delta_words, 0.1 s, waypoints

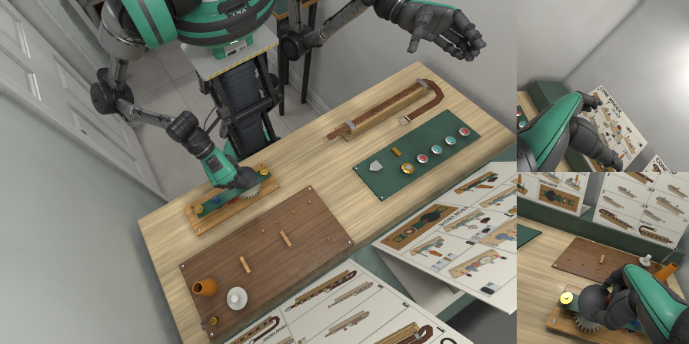R -111 663 292, 32 94 15, 42 0 -91, 22, tips 15 21 124, 15 72 125, 6 44 72, -10 41 66, -21 39 60. L 334 379 430, -10 5 -99, -99 2 10, 96, tips 15 12 123, 21 -106 124, 4 -106 125, -13 -107 122, -28 -104 102. Base. Camera 770, -9 91 41, 100 9 0

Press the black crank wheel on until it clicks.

R down 13 tipaway 0 open 1t500500500i500500500m500499502r500500500l500500499 L near 1 B500500500
